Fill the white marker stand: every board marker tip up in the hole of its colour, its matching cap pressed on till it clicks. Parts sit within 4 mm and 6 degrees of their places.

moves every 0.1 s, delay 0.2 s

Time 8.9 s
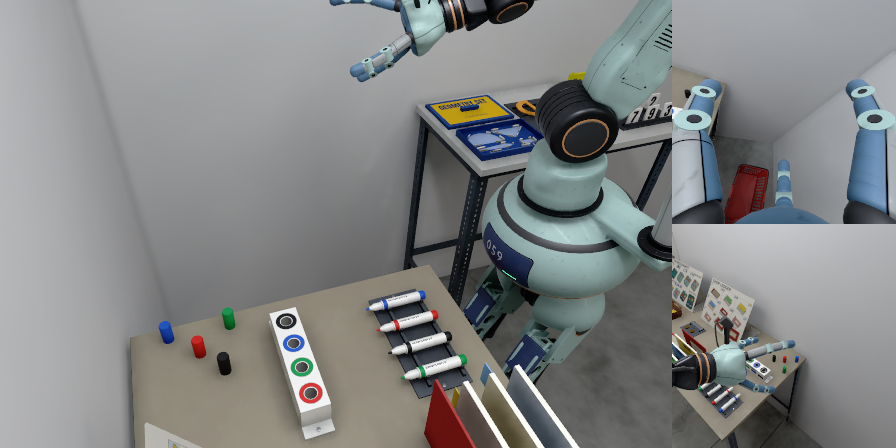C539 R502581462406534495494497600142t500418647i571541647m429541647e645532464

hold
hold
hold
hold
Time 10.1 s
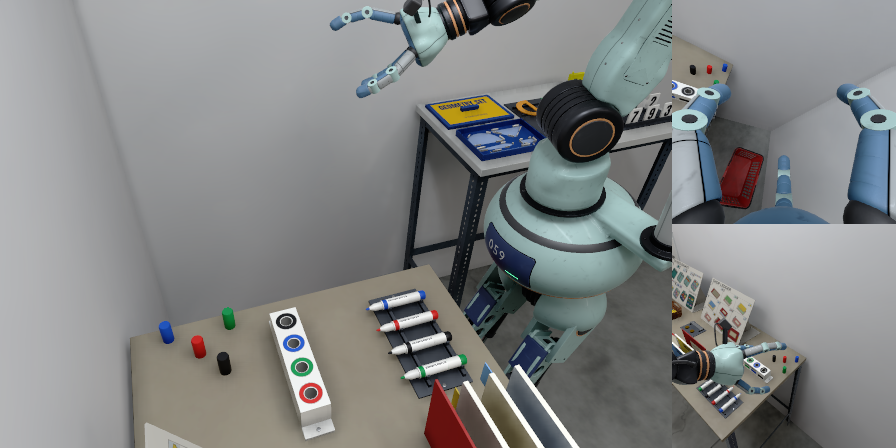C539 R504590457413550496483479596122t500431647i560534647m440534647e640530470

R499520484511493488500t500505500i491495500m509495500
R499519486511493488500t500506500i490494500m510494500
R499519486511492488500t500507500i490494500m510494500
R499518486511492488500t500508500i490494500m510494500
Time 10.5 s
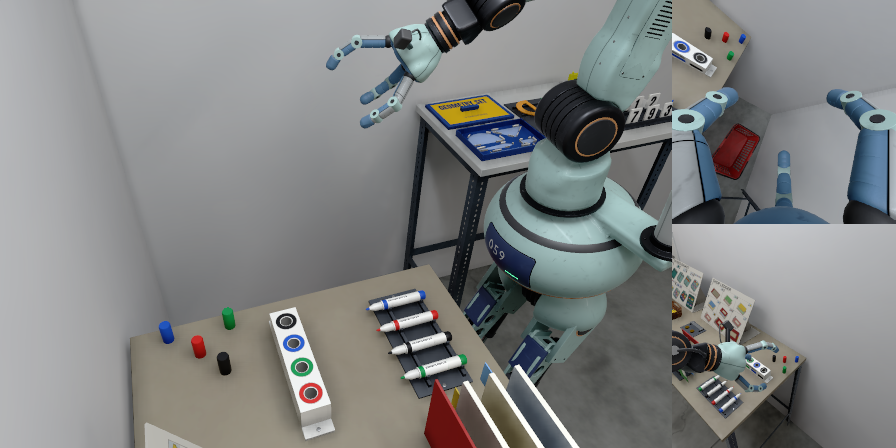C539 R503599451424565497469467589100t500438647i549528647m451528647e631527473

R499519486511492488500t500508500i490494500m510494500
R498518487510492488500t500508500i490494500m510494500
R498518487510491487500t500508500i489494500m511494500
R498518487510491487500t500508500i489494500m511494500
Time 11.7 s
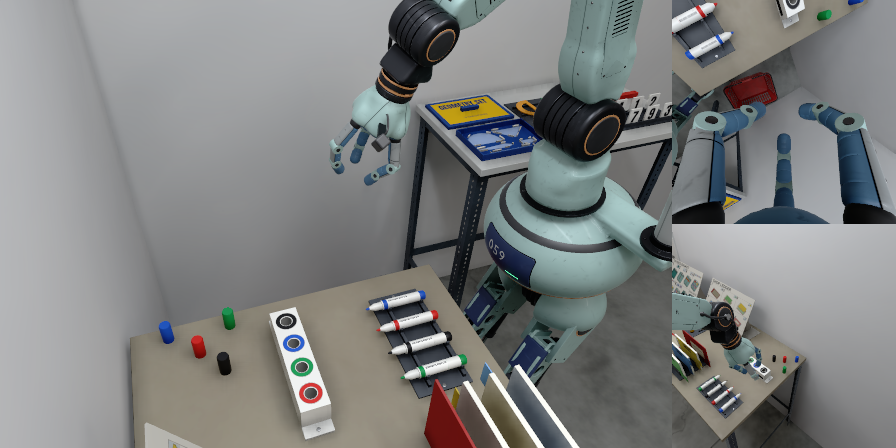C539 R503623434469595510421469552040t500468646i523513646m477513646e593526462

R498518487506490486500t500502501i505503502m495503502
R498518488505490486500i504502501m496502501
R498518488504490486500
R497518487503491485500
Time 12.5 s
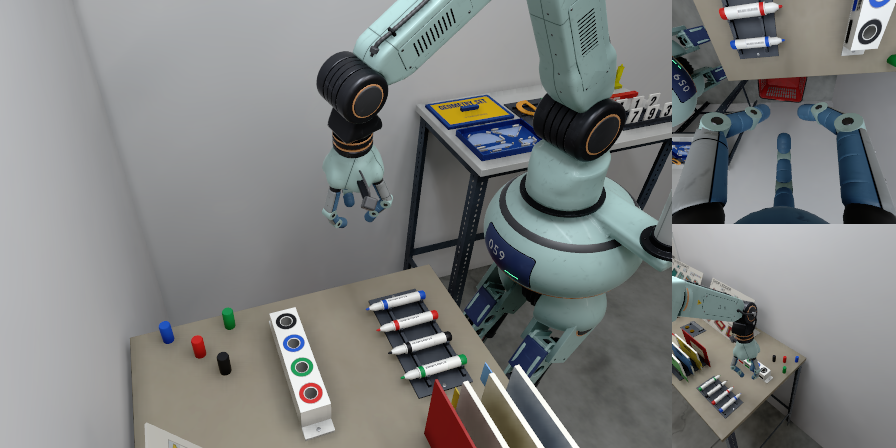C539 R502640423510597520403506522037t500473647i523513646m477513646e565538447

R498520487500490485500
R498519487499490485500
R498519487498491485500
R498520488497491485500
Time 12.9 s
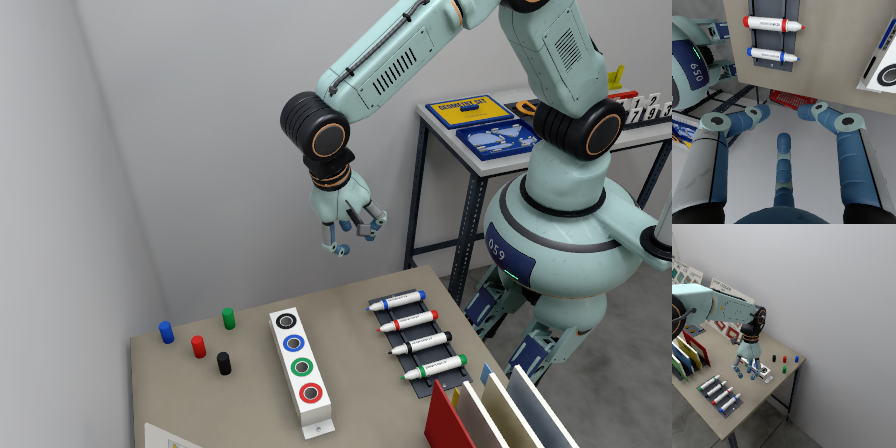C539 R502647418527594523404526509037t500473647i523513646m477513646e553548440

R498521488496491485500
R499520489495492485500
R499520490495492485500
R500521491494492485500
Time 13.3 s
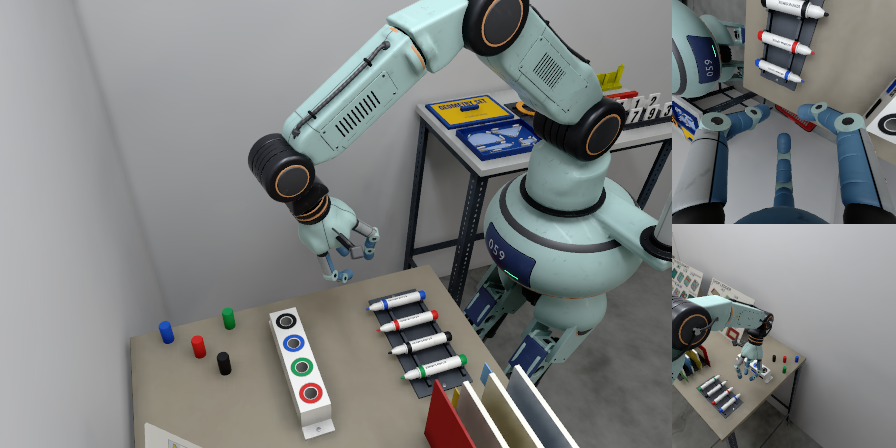C539 R502656413545587523412547495037t500473647i523513646m477513646e542561434

R501521492494492485500
R501522493494493486500
R503524496496495488500
R504523499498497492500
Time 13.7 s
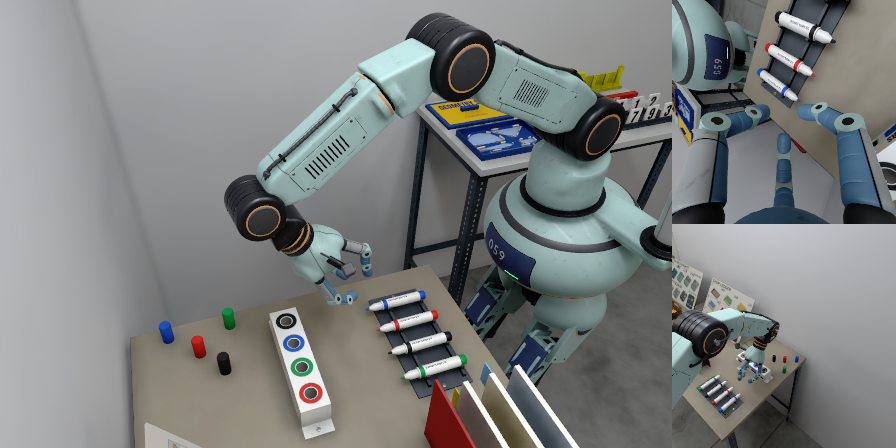C539 R502665409560577522426564480037t500473647i523513646m477513646e533577430

R503515500499499496500
hold
R501500501500500500500
hold
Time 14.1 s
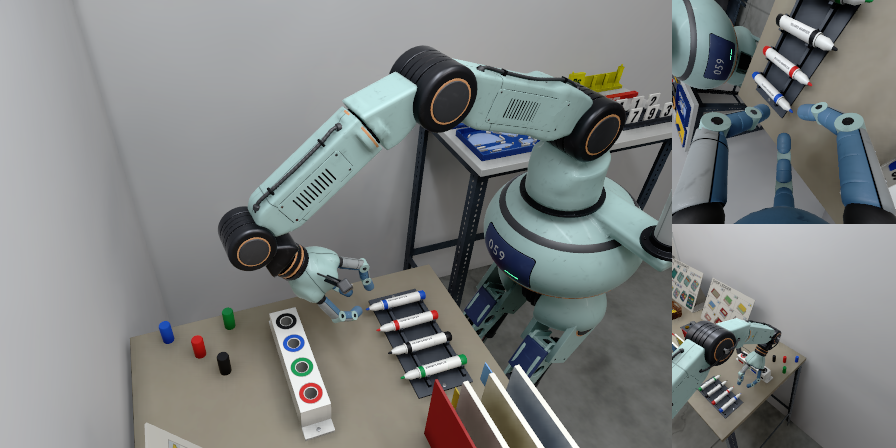C539 R504671409566572522432569477037t500473647i523513646m477513646e530584429

R500500500
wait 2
R508508505
R517517510500500501500
R521521512
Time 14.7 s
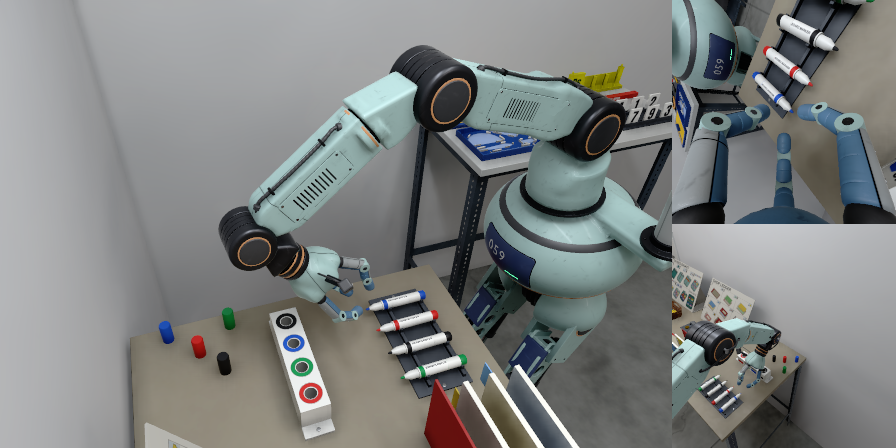C539 R504672409566572522432569477037t500473647i523513646m477513646e531583429

R520521510t500505500i496498500m504498500
R515518507
R510514504t500505500
R506508503t500505500i496498500m504498500
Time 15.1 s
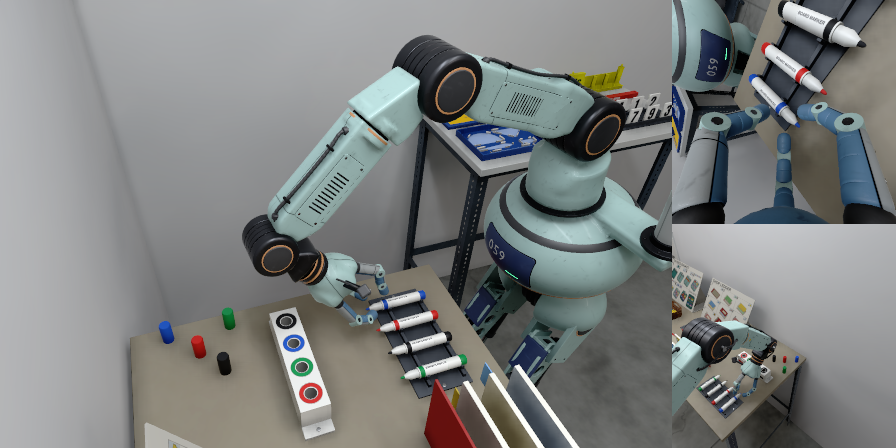C539 R513681414565573522431569477032t500477647i521512646m479512646e532580430

R502502501t500505500i496498500m504498500
Rt500500501i496498500m504498500
Rt500499500i496498500m504498500
R500501500i496498500m504498500
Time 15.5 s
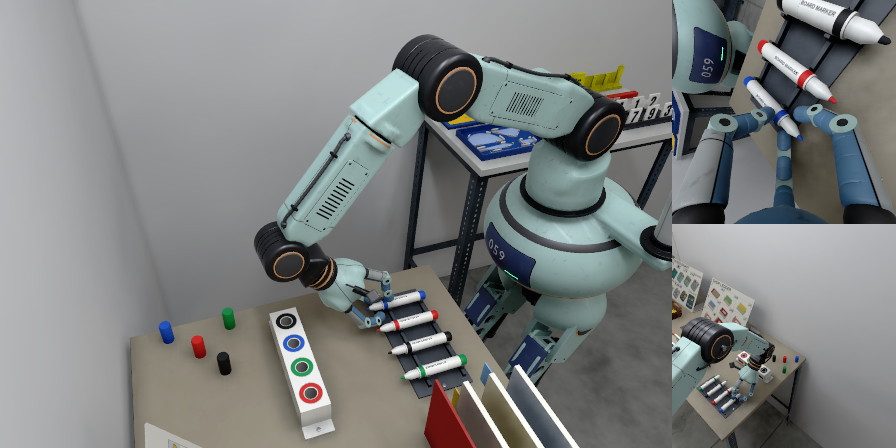C539 R515683415565573522431569477023t500480647i517510646m483510646e532580430

Ri496498500m504497500
Ri496497500m504497500
Ri500499500m504497500
Rt500504498i496498498m504498498
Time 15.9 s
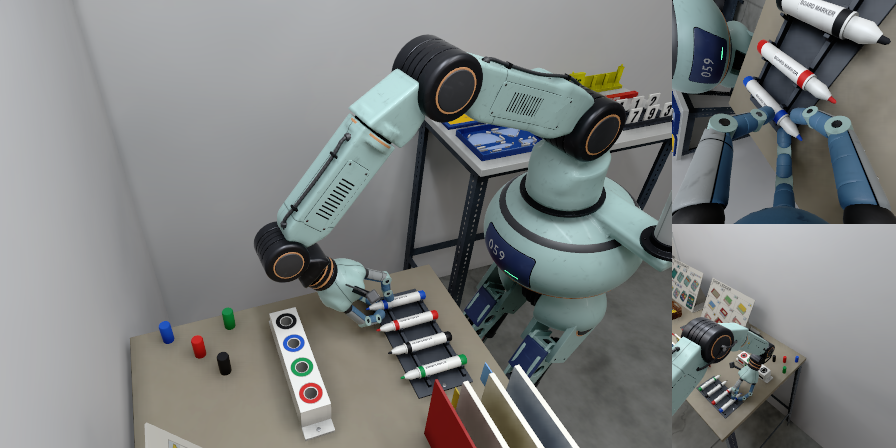C539 R515683414565573522431569477019t500479647i514508647m487508647e532580430

Rt500510496i490495494m509495494
R500498500t500514494i484491490m514492490
R500490500499500502500i483491490m515492491
R500480500498500504500
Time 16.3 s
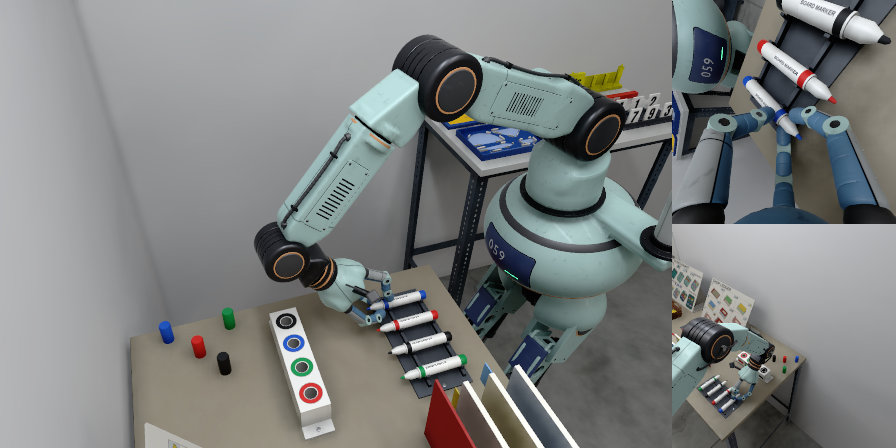C539 R515683415565572522431569477016t500481646i513507646m488506646e532580430

R499470498497500507500m515493491
R497463496496499511500t500508497m516494491
R493463493495499514500
R491468490494500516500
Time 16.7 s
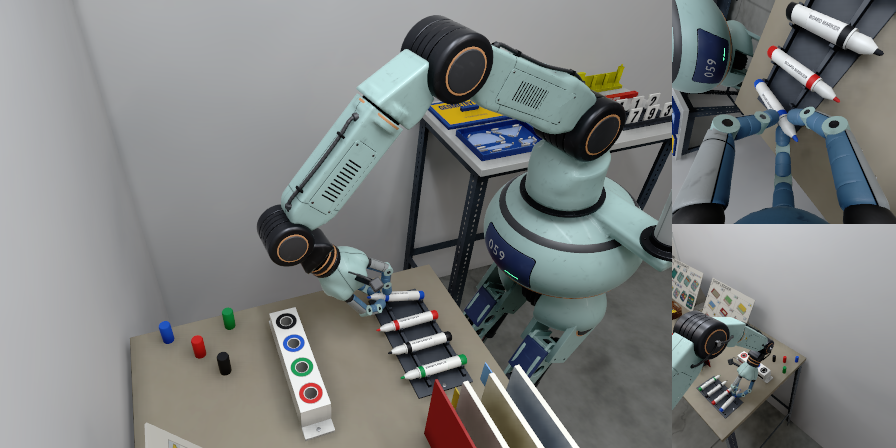C539 R514674414559578520426562474011t500485644i512506646m488505645e538567433

R490475489494500517500
R489479488494499517500i483493491m517495491
R488482488494499518500
R488484487493500518500
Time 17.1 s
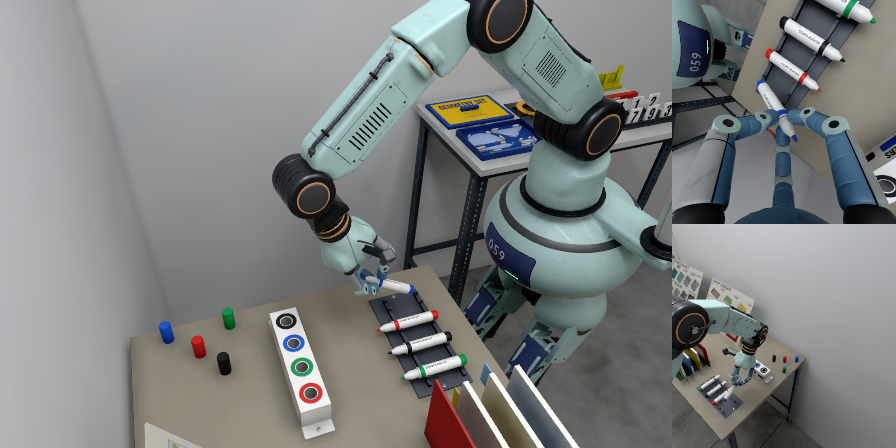C539 R509661409538592513414540469011t500485645i512506646m489505645e549552436

R488486487493500518500
R487487488493499518500
R488488488494499517500t500506497i482494490m517496491
R488488487494500518500
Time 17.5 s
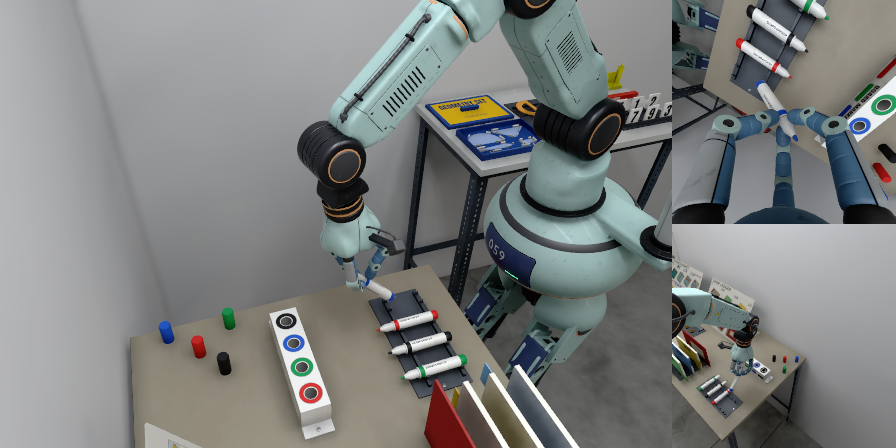C539 R503654404512599504407513466011t500485645i512506646m489506645e559544440

R487489487493500518500
R486489487493499517500m518496490
R484491488494499517500t500505498i483494490
R481494488494499518500m518497491
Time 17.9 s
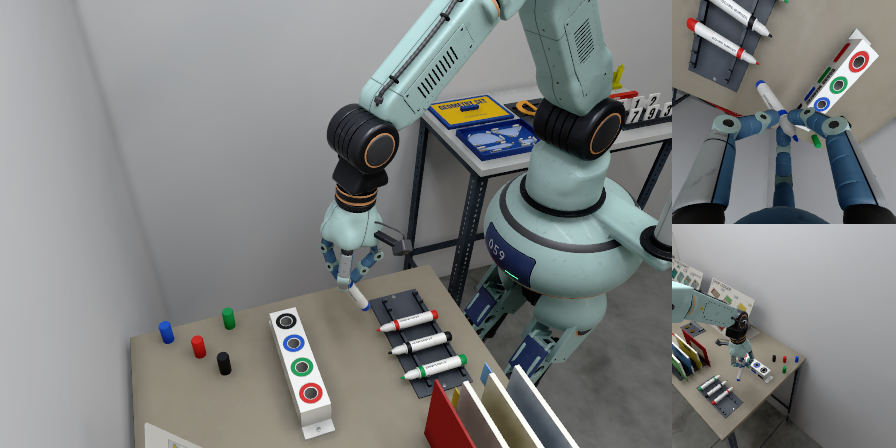C539 R497649398485599494408484465011t500486645i512507646m489506645e566538442

R477497487493499518500
R474499487493500518500
R472503488494500516500t500504498i482494490m518496490
R473506489495499513500
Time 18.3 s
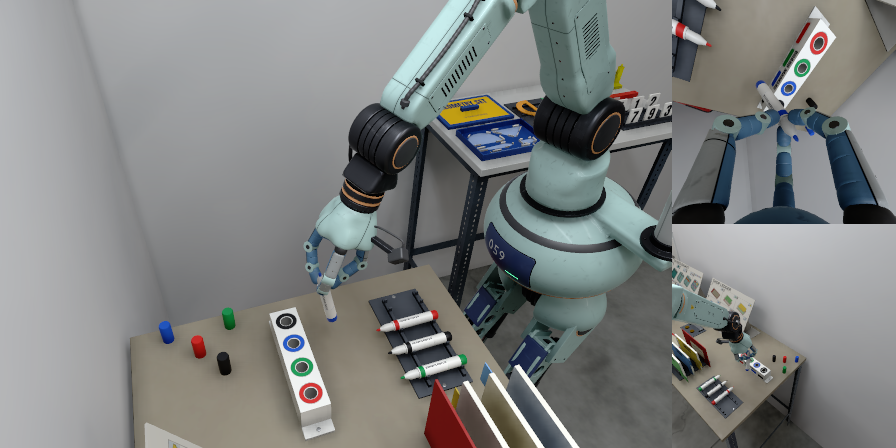C539 R487647392461590484416457467011t500486645i512507646m489506646e568538442

R482505493497500508500
R494501498499500503500
R499499501
hold
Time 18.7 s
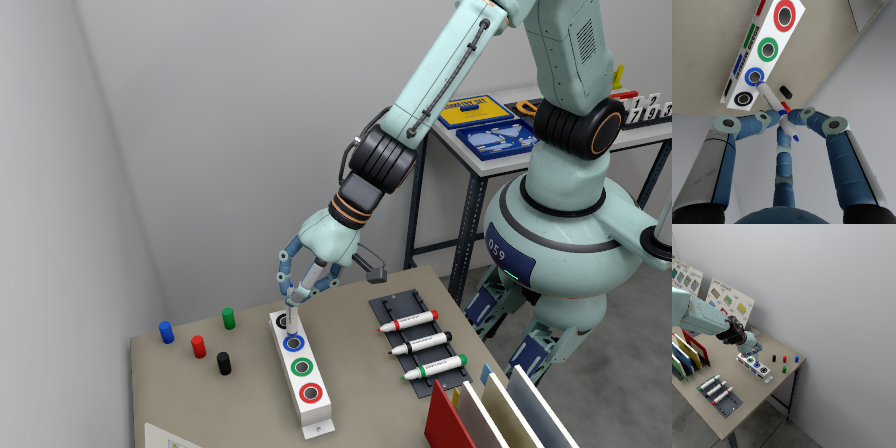C539 R478648388447582479424443469011t500486645i512507646m489506646e565540440

Rt500503499
Rm519497490
hold
hold
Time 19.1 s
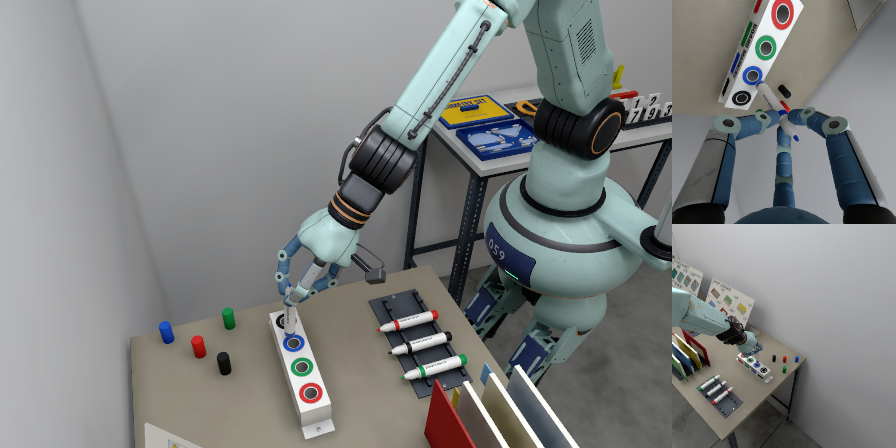C539 R478648388447582479424443469011t500485645i512507646m489506646e565540440

R499506500500500497500i481495490
R498512500500500494500t500503499
R498513499500500495500i481495489
R499511499t500502499
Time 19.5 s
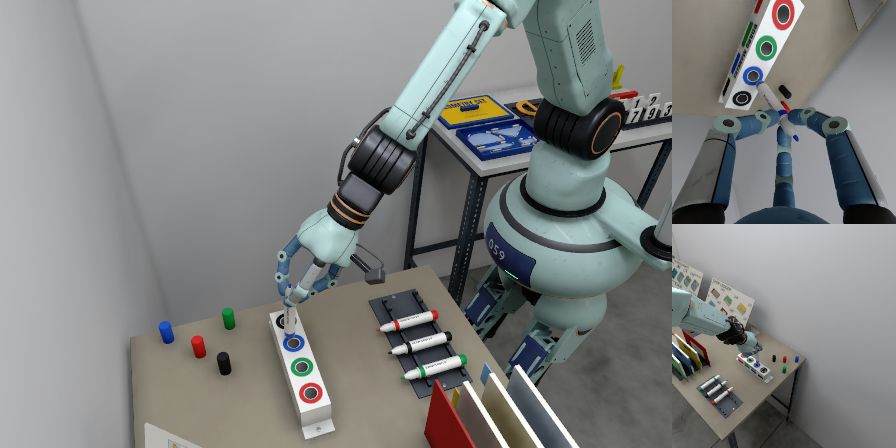C539 R478650388450584479422445469012t500485645i512507646m489507646e563541439

R500509500m518497490
R501509500
R500513500i481495489
R500520501
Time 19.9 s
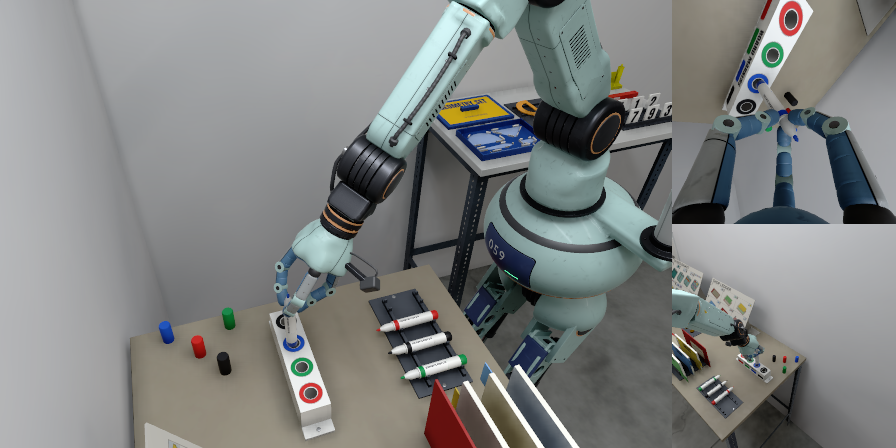C539 R477654388452585479421448469012t500485645i512507646m489507645e561543438

R500525501501500499500t500507496i485489491m513490492
R500530501t500505497i489490494m510491495
R500532501t500501500i496494499m503494500
R499530500t500496502i499497500m500497501
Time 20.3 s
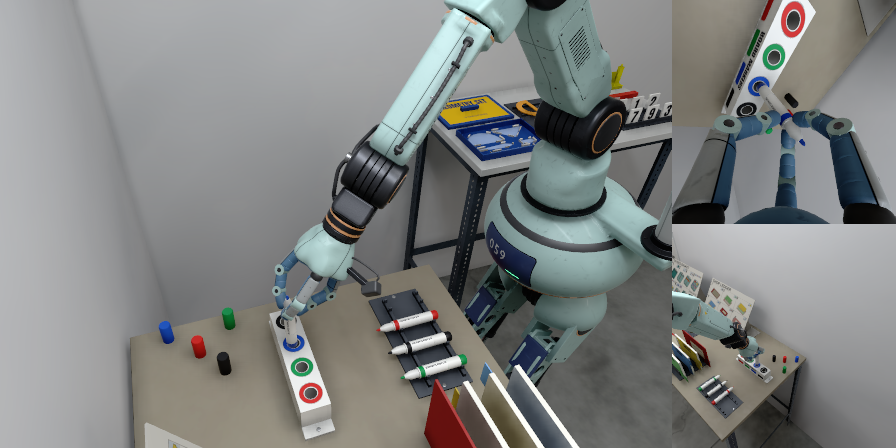C539 R477656388450584477422445470014t500489643i512514645m491513643e559544437

Rt500493503i500499499m498502500
R499504500t500493502i501499499m497503500
hold
R500500500t500498500m498501500
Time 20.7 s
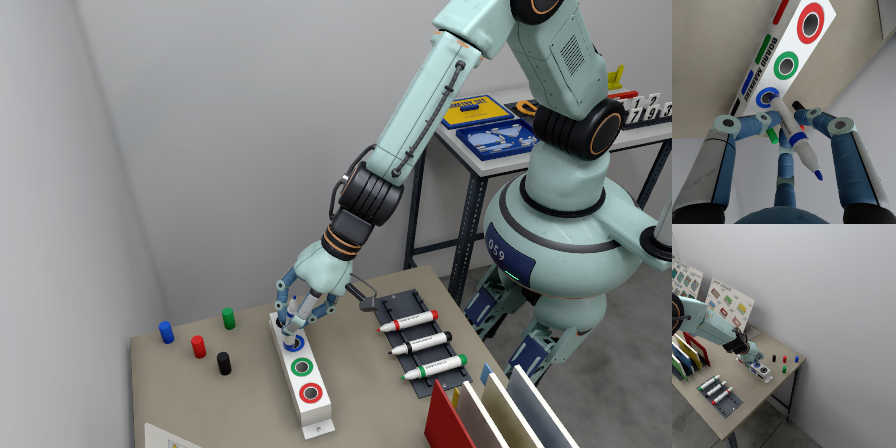C539 R477664388452585479421448469018t500485644i515513646m489510645e556548435

Rt500499500i502500500m497501500
Rt500498501i503500500m496500501
Rt500497501i503499500m495500501
Rt500496502
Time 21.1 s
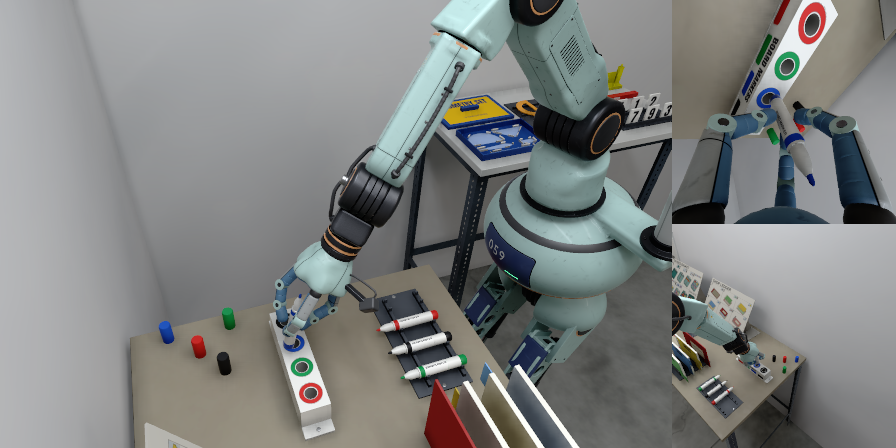C539 R477664388452585479420448469023t500481645i517512646m485512645e556548435

Ri502499501m497500501
hold
hold
hold
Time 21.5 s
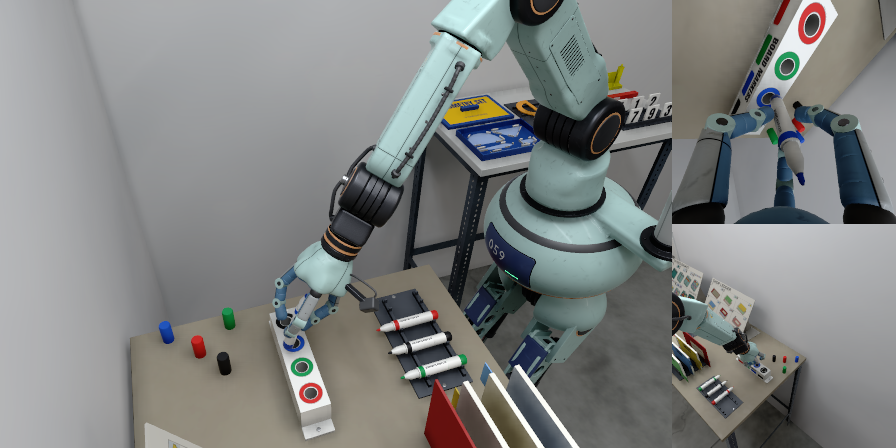C539 R477664388452585479420448469029t500478647i520512647m481512646e556548435

hold
Rt500497500i502501500m497501500
hold
hold
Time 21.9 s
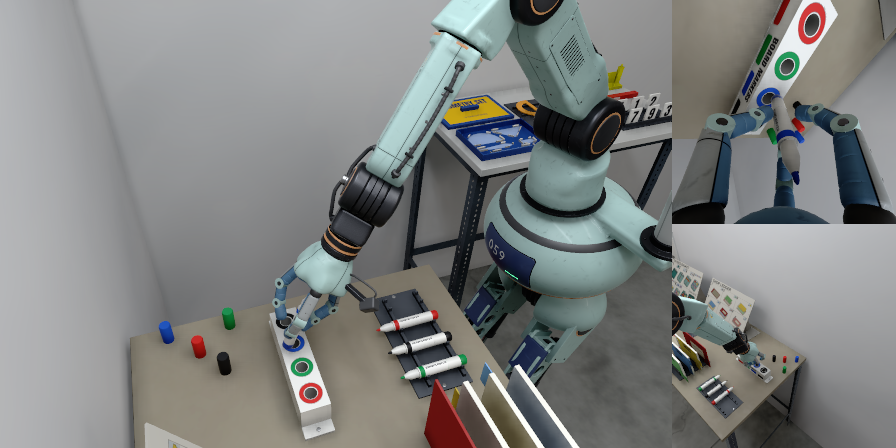C539 R477664388452585479420448469030t500477647i520511647m481512646e556548435

hold
hold
hold
hold
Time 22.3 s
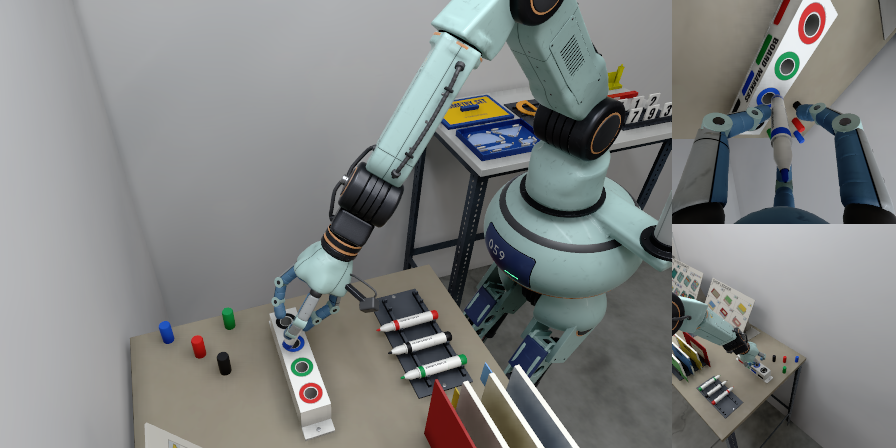C539 R477664388452585479420448469035t500474647i522512647m478513646e556548435

hold
hold
hold
hold
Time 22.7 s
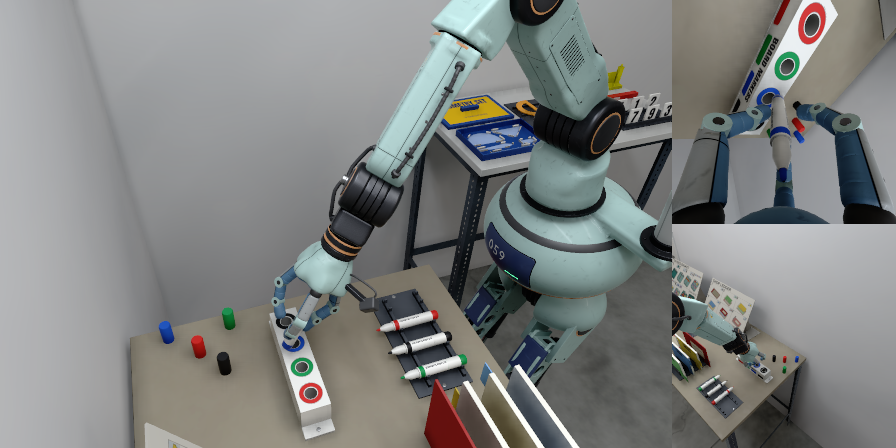C539 R477664388452585479420448469035t500474647i522513647m478513646e556548435

hold
hold
hold
Rt500505500i495497500m504498500
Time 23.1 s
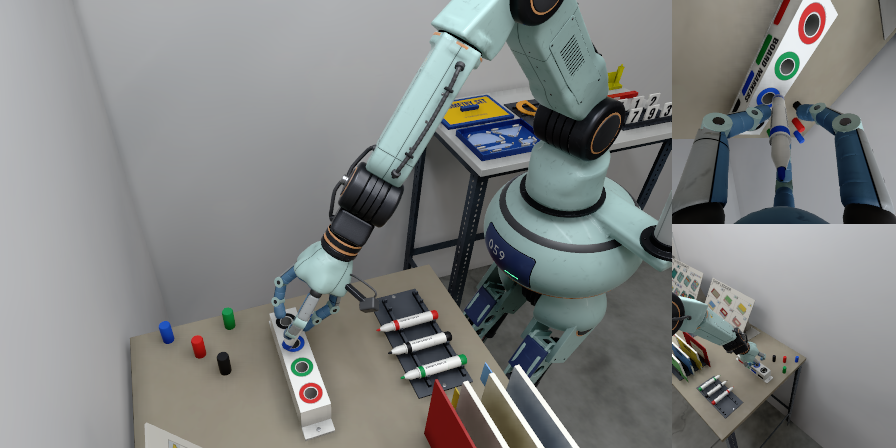C539 R477664388452585479420448469035t500474647i522513647m478513646e556548435

R501501501
R502502501t500505500i495497500m504498500
R503502501t500505500i495497500m504497500
Rt500505500i495497500m504497500
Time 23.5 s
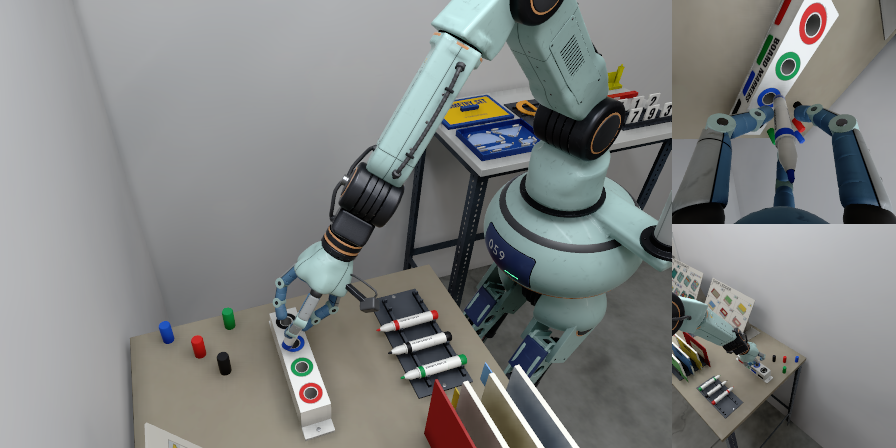C539 R478665388452585479421448469026t500479647i518510647m481511646e556548435

R501500500t500505500i495497500m504497500
Rt500500499i499499499m504498500
Rt500499499m504498500
R500496500m504498500
